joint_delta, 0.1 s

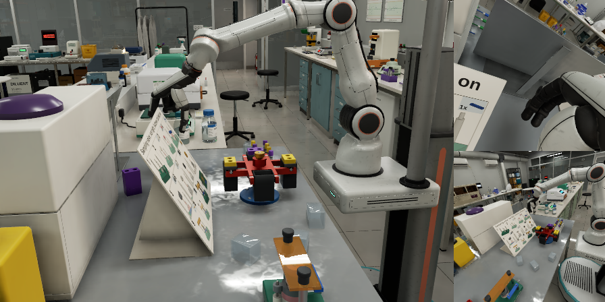R joints 0 11 96 -38 50 28, 694 -48 1031, -2 -2 -100, 89 -46 -1, 56, tips 21 27 177, 34 105 178, 9 105 178, -14 57 94, -31 56 85. Torso joints 449. Base. Camera 652 1279 1374, -10 -94 -31, -99 11 -2

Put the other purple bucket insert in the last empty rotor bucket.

R531510495629425337501t500500500r500500500l501500499 B500500500
